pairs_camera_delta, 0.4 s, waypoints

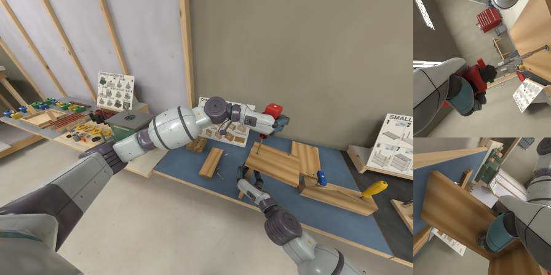R 209 148 647, 34 -59 73, -94 -21 27, 11, tips 21 40 153, 26 72 154, 6 71 154. L 285 -65 511, 92 -19 35, -40 -48 78, 0, tips 13 -55 141, 27 -39 131, 8 -43 97. Base. Head 22 38. Camera 1448, 0 -79 -62

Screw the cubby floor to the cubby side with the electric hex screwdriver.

R: position x=-1 y=+2 z=+1 rotation rx=-0.1 ry=-0.2 rz=+0.1 grip=-11 thumb thumb_x=+7 thumb_y=+39 thumb_z=-17 index index_x=+3 index_y=-27 index_z=-12 middle middle_x=+0 middle_y=-12 middle_z=-6 | L: position x=+0 y=+7 z=+5 rotation rx=+0.0 ry=+0.2 rz=-0.2 thumb thumb_x=+5 thumb_y=-21 thumb_z=-9 index index_x=-1 index_y=+4 index_z=-3 middle middle_x=+1 middle_y=+4 middle_z=-4 | base forward=+0 left=+0 turn_left=+0.0
